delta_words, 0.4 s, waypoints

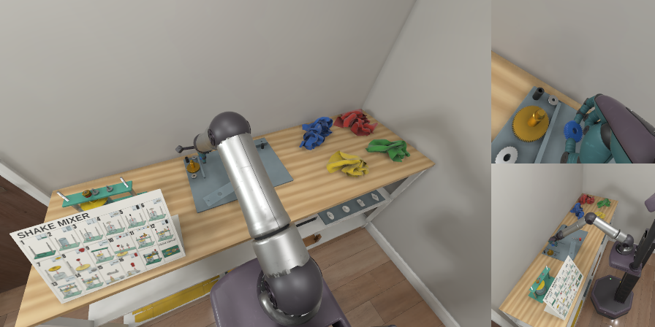R -214 760 698, 0 100 0, -25 0 97, 14, tips 17 27 107, 17 66 108, 6 45 63, -10 42 56, -22 42 51. Base. Camera 833, 0 75 66, 100 0 0

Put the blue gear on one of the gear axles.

R left 142 up 58 near 74 ccw 5 close 14t500505498i501494498m500500500r500500500l500500500 B500500500
